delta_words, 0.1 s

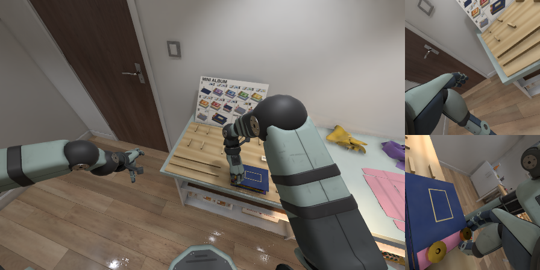R 146 548 294, 1 100 -1, 18 -1 -98, 34, tips 12 16 104, 20 62 105, 5 63 105, -8 34 55. L -269 499 306, -1 100 -1, 7 -1 -100, 81, tips 13 25 94, 18 -104 95, 4 -105 96, -11 -105 93. Base. Camera 616, 0 71 71, 100 0 0

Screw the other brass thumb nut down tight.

R right 1 down 1 ccw 2 open 1t500500500i500500500m500500500r500500500 L right 1 tipaway 0t500501500i500501500m500500500r500501501 B500500500
